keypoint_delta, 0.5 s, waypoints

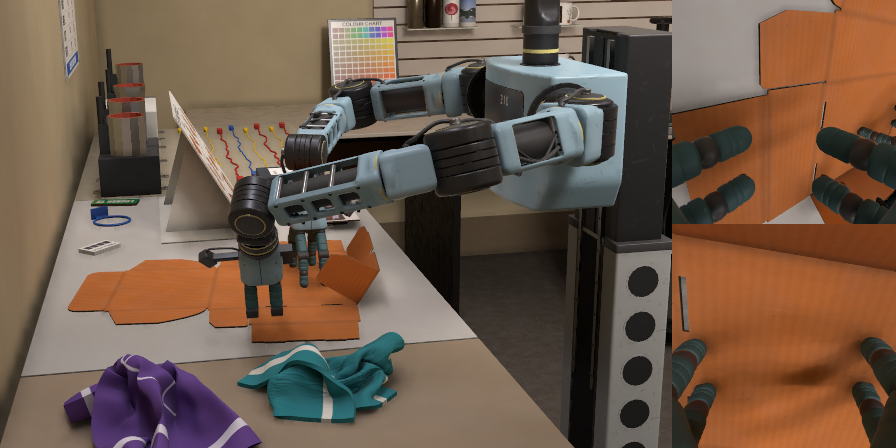R -61 560 1756, -1 100 0, 20 0 -98, 107, tips 18 -62 131, 19 61 131, -19 61 131, -19 -61 131. L -120 522 1495, 1 82 58, -7 -57 82, 37, tips 19 27 111, 19 -27 111, -19 -27 111, -19 27 111. Base. Camera 575, 0 26 97, 100 2 0

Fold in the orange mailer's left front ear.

R503472501502501494501500506t501502502i500499502m500502501r500501502 L499501500500497504501502496t500500500i500499500m500500499
